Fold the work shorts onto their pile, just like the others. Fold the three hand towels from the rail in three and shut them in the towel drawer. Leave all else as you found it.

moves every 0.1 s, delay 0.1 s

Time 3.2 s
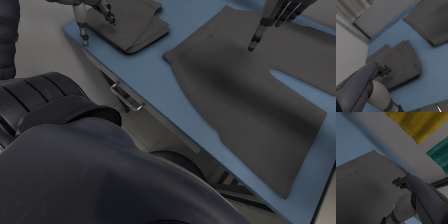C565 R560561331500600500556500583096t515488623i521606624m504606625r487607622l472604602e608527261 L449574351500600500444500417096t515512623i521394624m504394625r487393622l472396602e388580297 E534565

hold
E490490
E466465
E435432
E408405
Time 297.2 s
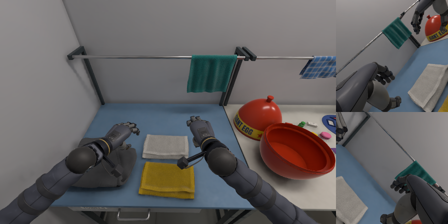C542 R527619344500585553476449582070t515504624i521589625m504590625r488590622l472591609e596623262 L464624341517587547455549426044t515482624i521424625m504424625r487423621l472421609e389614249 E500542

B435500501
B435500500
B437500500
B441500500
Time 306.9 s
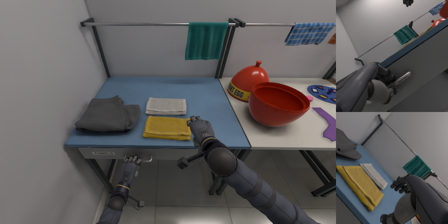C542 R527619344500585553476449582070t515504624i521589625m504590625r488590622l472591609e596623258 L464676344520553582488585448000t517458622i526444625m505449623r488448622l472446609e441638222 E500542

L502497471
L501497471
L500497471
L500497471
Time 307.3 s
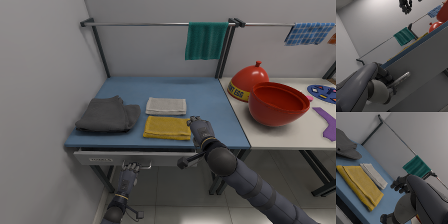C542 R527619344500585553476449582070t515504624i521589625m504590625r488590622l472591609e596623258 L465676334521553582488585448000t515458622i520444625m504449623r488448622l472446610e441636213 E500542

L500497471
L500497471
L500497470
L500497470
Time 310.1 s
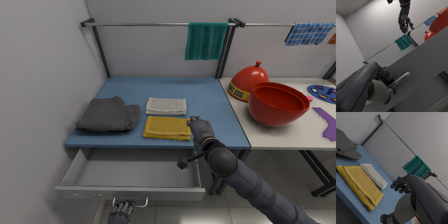C542 R527619344500585553476449582070t515504624i521589625m504590625r488590622l472591609e596623258 L464677294521553582488585449000t515457622i520444625m504449623r488448622l471446610e440622183 E500542

L501498474e489489487
L501498474e488489487
L501498475e488488488
L501498476e490489489
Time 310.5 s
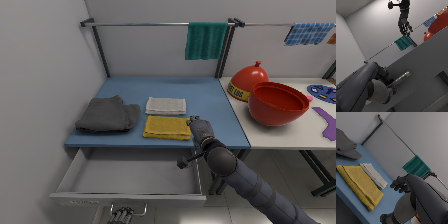C542 R527619344500585553476449582070t515504624i521589625m504590625r488590622l472591609e596623259 L464676286521553583488585449000t515457622i520444625m504449623r488448622l471446610e436619179 E500542

L501498479e493490490
L501498484e496493493
hold
hold
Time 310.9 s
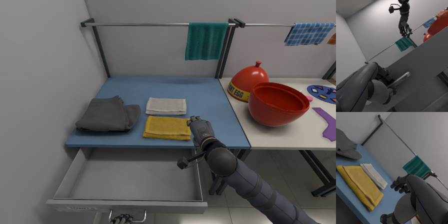C542 R527619344500585553476449582070t515504624i521589625m504590625r488590622l472591609e596623259 L464677281521553583488585449000t515457622i520444625m504449623r488448622l471446610e433617177 E500542

hold
L501498488
L501498483e494492493
L501498480e491491492
L501498480e492491492
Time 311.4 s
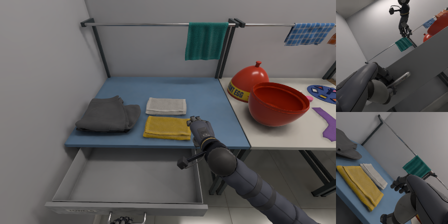C542 R527619344500585553476449582070t515504624i521589625m504590625r488590622l472591609e596623258 L464677279520553583488585449000t515457622i520444625m504449623r488448622l471446610e432616176 E500542

L501498481e493491493
L501498482e494491493
L501498485e496493494
hold
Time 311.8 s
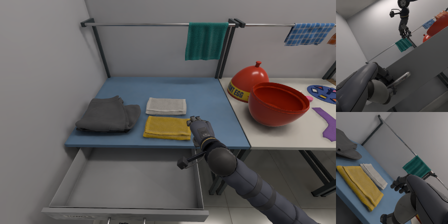C542 R527619344500585553476449582070t515504624i521589625m504590625r488590622l472591609e596623259 L464677274521553583488585449000t515457622i520444625m504449623r488448622l471446610e429614175 E500542

hold
hold
L501498488
L501498483
L501498480
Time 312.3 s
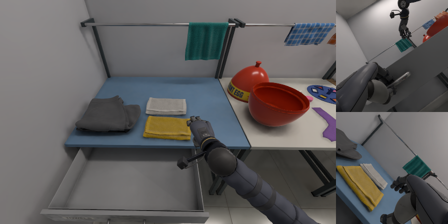C542 R527619344500585553476449582070t515504624i521589625m504590625r488590622l472591609e596623258 L464677273521553583488585449000t515457622i520444625m504449623r488448622l471446610e429613174 E500542

L501498480
L501498480
L501498481
L501498485
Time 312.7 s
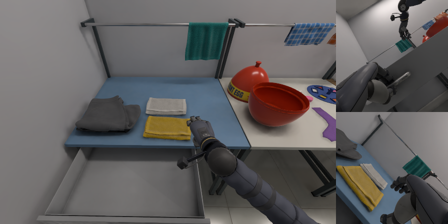C542 R527619344500585553476449582070t515504624i521589625m504590625r488590622l472591609e596623259 L464677268521553583488585449000t515457622i520444625m504449623r488448622l471446610e429611172 E500542

hold
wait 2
L501499496t502486494i500509497m500501499l501500500
L500499500t500501500i500501500m500501500l500499500
Lt500502500i500498500m500498500r500498500l500498500
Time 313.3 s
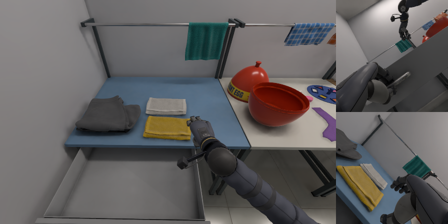C542 R527619344500585553476449582070t515504624i521589625m504590625r488590622l472591609e596623259 L464677267521553583488585449000t515457622i520444625m504449623r488448622l471446610e429611172 E500542

Lt500502500i500497500m500497500r500497500l500497500
L500500499t500502499i500496500m500495500r500495500l500496500
Lt500502499i500496500m500496500r500496500l500496500
Lt500502500i500498500r500497500
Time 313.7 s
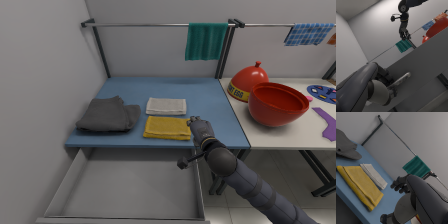C542 R527619344500585553476448582070t515504624i521589625m504590625r488590622l472591609e596623259 L464676267521553582488585449003t515461622i520441625m504446623r488445622l471443610e428611172 E500542

Lt500505501i500496500m500494501r500493500l500493500
Lt500508502i501495500m500492502r500491500l500493500
Lt500508502m500492502r500492500l500493500
Ll501495500
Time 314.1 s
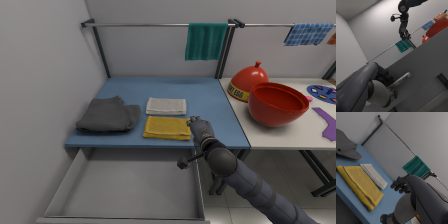C542 R527619344500585553476448582070t515504624i521589625m504590625r488590622l472591609e596623259 L464676267521553582488585449014t515466623i520437625m504439624r488438622l471436610e428610172 E500542

Lt500506501i500496501m500495501r500496500l501495499
Lm500496500l501496499
Li500497500r500497500
Lm500498500
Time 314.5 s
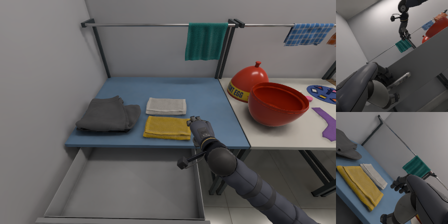C542 R527619344500585553476448582070t515504624i521589625m504590625r488590622l472591609e596623259 L464676267521553582487585449027t515474624i521432626m504433625r488431622l472430609e428610172 E500542

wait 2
Lt500501500l500499500
L500499496
L499497492t500502500i500499500m500499500r500499500l500498500
L498496489
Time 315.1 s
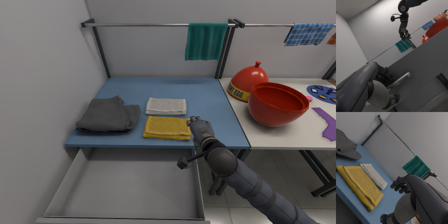C542 R527619344500585553476448582070t515504624i521589625m504590625r488590622l472591609e596623259 L464676266521553582488585449030t515476624i521431625m504431625r488430622l472428609e428610172 E500542

L497495487t500502500i500498500m500498500r500498500l500498500
L497492487
L497489488t501503500i500497500m500497500r500497500l500498500
L496486492500501501500r500498500
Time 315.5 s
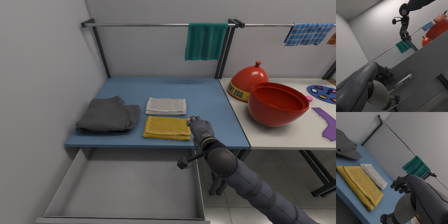C542 R527619344500585553476448582070t515504624i521589625m504590625r488590622l472591609e596623259 L463674261521553582487585449034t514477624i521429625m504429625r488428622l472426609e427606169 E500542

L496482497500503502500t500503500i500497500m500497500r500497500l500497500
L496476500501504502500
L495472501501505502500t500503500i500497500m500497500r500497500l500497500
L496471501501506502500
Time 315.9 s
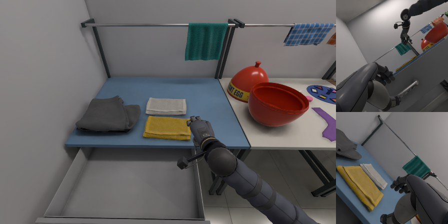C542 R527619344500585553476448582070t515504624i521589625m504590625r488590622l472591609e596623259 L461666259522553582484585449040t515480624i521426625m504426625r487425622l472423609e423599165 E500542

L498472503501506503500t500503500i500497500m500497500r500498500l500497500
L499474512501506503500
L500477522502506503500t500502500i500498500m500498500r500498500l500498500
L500480532502506503500
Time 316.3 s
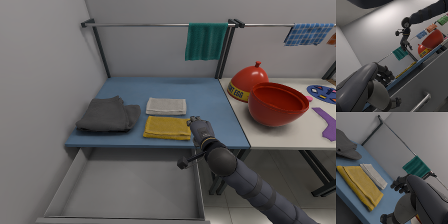C542 R527619344500585553476448582070t515504624i521589625m504590625r488590622l472591609e596623259 L460653262528553580475584452046t515483624i521423625m504423625r487423622l472420609e414592164 E500542

L501483539501506503500t500502500i500499500m500499500r500498500l500499500
L501487541499506503500
L501489542498505504500t500502500i500499500m500499500r500498500l500498500
L501491544498505505500i500499500m500499500r500499500
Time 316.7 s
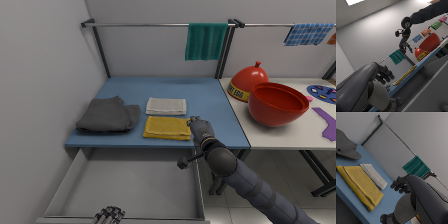C542 R527619344500585553476448582070t515504624i521589625m504590625r488590622l472591609e596623259 L461646275532554578468584456048t515485624i521422625m504421625r487421622l472419609e406597172 E500542

L501492545497505505500i500498500m500498500r500499500
L501492546497505504500m500499500
Rt500502500i500499500r500499500 L502492546497504504500t500502500i500498500m500498500r500498500l501499500
R500502503497499501500t500501500m500499500 L504491546493500504500m500499500
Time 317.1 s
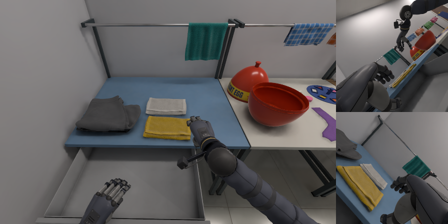C542 R527619344500585553476448582070t515504624i521589625m504590625r488590622l472591609e596623259 L461642297535560572458579455051t515486624i521420625m504420625r487420622l472418609e397606188 E500542

R499505506494498503500i500499500m499500500r500498500l500498501 L507489546489495503500t500502500i500498500m500498500r500498500l500498500
R499509510493498504500t500505500i500497500m500498500 L511488547488493503500
R499512513493498503500t500503500m500497500r500498500l500497501 L514488547488493503500t500502500i500498500m500498500r500498500l500498500
R497514516493498503500t500508500i500496500 L514489546487493503500
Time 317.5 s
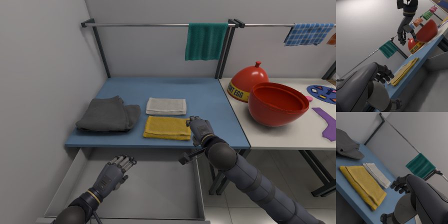C542 R527621346496588547476454585068t515506624i521588625m504589625r488588622l472590609e596622262 L464639318528571564456569443055t515488624i521418625m504418625r487418622l472416609e396617207 E500542

R496516516493498503500t500501500i500499500m500497500r500498500 L514491544487493503500
R497516515493498502500 L513494542488493503500
R498514513494499502500 L512497539488494503500i500499500m500499500l500499500
R498514512494500500500 L510500537487495503500
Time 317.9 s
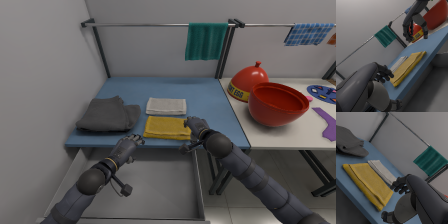C542 R525628353491593537475462589060t515510624i521585625m504585625r488586622l472588610e595621266 L470635337518584552460554426058t515489624i521417625m504417625r487416622l472414609e407629231 E500542

R497514511493501499500i500499500r499499500l500501499 L509502536488496503500t500501500r500499500
R497514511493501498500 L508504534488496502500
R497514511494500498500r500499500 L508506531488496502500
R498513509495500499500l500499500 L507507527490497503500
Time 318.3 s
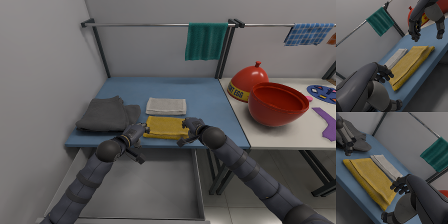C542 R524634357493596527475472593061t515509624i521584625m504585625r487585622l472588609e591620271 L474637353512593536464537415059t515490624i521416625m504416625r487416622l472413609e417630253 E500542

R499511508495501499500 L506508524491497502500
R498510507496501499500 L504508519492497502500
R498509506496500499500 L503507516493498502500
R499508504497500499500 L503506512495498501500
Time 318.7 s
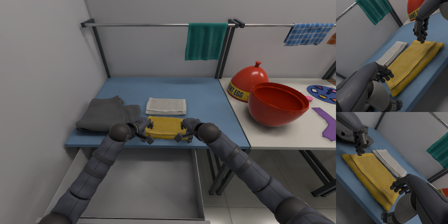C542 R523639361494598520475479595061t515509624i521584625m504585625r488585622l472588609e588620274 L476640362508597523466524409059t515490624i521416625m504416625r487415622l472413609e424627267 E500542

R500506503498501499500 L503505509496499501500
R500503502 L501503505
hold
hold
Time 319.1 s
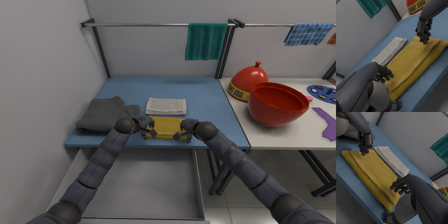C542 R523643363496599516476483596061t515509624i521584625m504585625r488585622l472587609e586620276 L477643367505599515468516407059t515490624i521416625m504416625r487415622l472413609e427625272 E500542

hold
R500504502t500501500m500499500l500499500 L500505500500499500500
R499509504499500500500r500499500 L501510502
R498512504t500505500i500497500 L501512502
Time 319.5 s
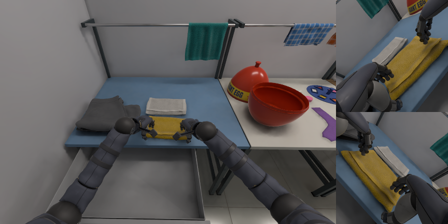C542 R523643363496599516476483596061t515509624i521584625m504585625r488585622l472587609e586620276 L477643367505599516468516407059t515490624i521416625m504416625r487415622l472413609e427625272 E500542

R498512504t500501500i500499500m500499500 L500511502
R499511504500501500500 L500511502499499500500
R499510504t500498500i500501500 L500510502
L500506502
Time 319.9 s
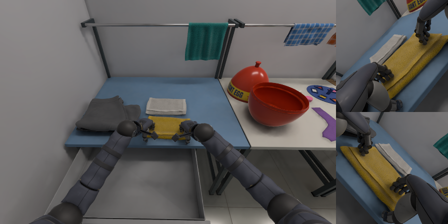C542 R522649365496599515476484596057t515511624i521583625m504584625r488584622l472586609e584620276 L477649368505599515469516406059t515490624i521416625m504416625r487415622l472413609e428626272 E500542

R500505501t500501500i500499500r500496500l500496500 Lt501496500i500503500m500503500r500503500l500503500
R500505502501500500500t500506500i500497500m500498500r500493500l500493500 L500505502501500500500t501493500i500504500m500502500r500506500l500506500
R500505503502500500500t501514499i500493499m500496499 L500505503502500499500t501483499i500509500m500504500r500506500l500506500
R500505504503500500500t502525497i500488499m500493499 L501506503503500499500t502472496i500513499m500507499r500505500l500504500
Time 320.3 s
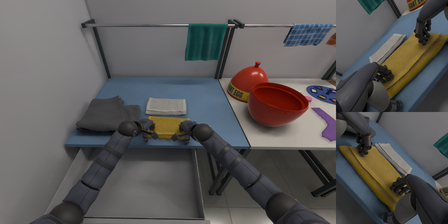C542 R522649366496599516476484596058t515510624i521582625m504583625r488581622l472582609e583621277 L477649369505599515469516406057t515490624i521418625m504418625r487418622l472417609e429626272 E500542

R500505504503500501500t502527495i500486498m500492499r500497500l500497500 L500506503504500499500t502471494i500516498m500509499r500505500l500504500
R500504502504500501500t501519495i500487498m500491499r500495500l500494500 L500504502504500499500t502480495i500514498m500510499r500508500l500507500
R500502501504500501500t500507499i500491499m500493500r500492500l500492500 L500502501503500499500t499514503i500498501m500502501r500503500l500503500
R500502501504500501500t499497501i500495500m500495500r500492500l500492500 L500502501504500499500t498521505m500500501
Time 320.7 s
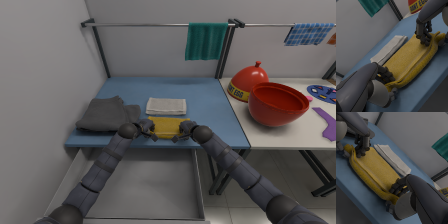C542 R522650367495598521476479595019t517538620i521569624m504574624r488575622l472577609e583621275 L478650370507598520469521407016t517460620i521432624m504427624r487426622l472423609e428627270 E500542

R501502502504500501500t499494503i500498501m500496501r500493500l500494500 L500503502504500499500i500495501m500501501r500501500l500501500
R501502502504500501500t499494502r500494500l500495500e503501496 L500504502504500499500t499510502i500497501
R500503502505500501500l500496500e503502495 L500505501504500498500t499504501i500502500m500504500r500504500l500504500
R500503502506501501500m500498500r500496500l500497500 L499507501505500498500t500497500i500503500m500501500r500505500l500506500
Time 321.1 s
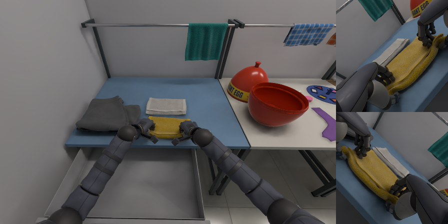C542 R521650368493596527477472593018t516534622i521565624m504569625r488567622l472568609e584622273 L478649371509596527470528409032t516474623i521428626m504428625r487428622l472425609e428628269 E500542

R500504503506501501500t500499501i500499500l500498500 L500508502506500498500t501485497i500510498m500503499r500505500
R500504504507500502500t500505499i500496499m500497499 L500508503507499498500t502474492i500515496m500506498l500504500
R501505503508500502500t501512497i500493498m500495499l500499500 L500507503508499498500t503471488i499518494m500509497r500503500l500503500
R501505502508500502500t502521492i499487496m500492498r500498499l500498500 L500503502509500497500t502478490i499514495m500509497r500504500l500504500
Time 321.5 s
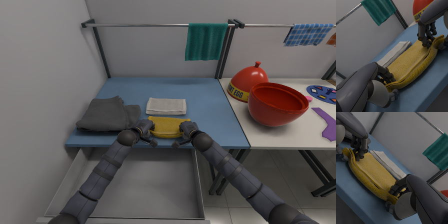C542 R521650369491593537478462590016t516535622i521564624m504567625r488563622l472565609e584624270 L479650372512593535471537412013t517462621i521436624m504432624r487433622l472431609e428630265 E500542

R500503501508500502500t502521491i499487496m500492498 L500502501508500497500t501483492i499514496m500507498
R500502502505500501500t503521491i499486496m500492498r500497500l500497500 L500502502505500499500t502483492m500507498r500503500l501503500
R500501503t503520490i500485495 L500501503t502483492i500516495m500507498r500502500l501503500
R499500503t503521490i500484495m500492498r500497500l500497500 L501501503t502481491m500508498r500503500
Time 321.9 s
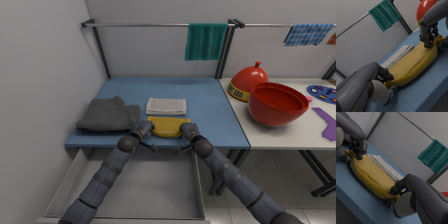C542 R521650370489588546479453586005t515542620i521561624m504563624r488562621l472564609e583627266 L479650373515588545473547416005t517456619i520437624m504435624r487437622l472435609e429631261 E500542

R499501503t503522489i499483494m500491497r500497500l500497500 L501500503i500517494m501508498l500502500
Rt503521490r500497500 Lm501508498r500502500l500502500
Rt503520491i499485495r500497500l501498500 Lt502480490i499518494m501509497r500502500l500502500
Rt503521490i500484494m501491497
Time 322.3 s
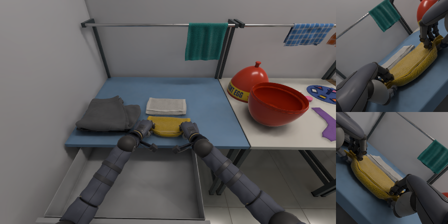C542 R521650371489588547479452585004t515542621i521560625m504562625r488559622l472560609e582627266 L479650374514588546472548417004t517456620i521437625m504437624r487440622l473438609e429631262 E500542

R500501501t504523489i500482494l500498500 Lm500509497r500502500l500501500
Rt503524488i499482493m501490496r500498500 L500501501i499518493l500501500
Lt502479489
Rt503525487i498481492m500489496r500497499l500499500 Li500519493
hold
hold
Rl500499500 Lt502478489m501509497r500502500l500501500
Rr500498500
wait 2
Lt501477489i498519493
R501499499 L500499500500500499500m500510497l500501500
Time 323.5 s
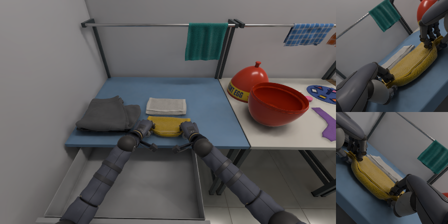C542 R520650371488588547479452585003t515542621i520560625m504560625r487556622l472556609e582627266 L479650374514588546472548417004t518456621i522438625m505438625r487442622l472441609e429631262 E500542

R501495497501500500500 L500494498m500510496r500502499
R500489495t504526487 L500489495501500499500t502477488i500521492m500511496
R499484492502500501500 L499483492503500499500r500502499l500501500
R499480490503500501500 L498480489504500499500
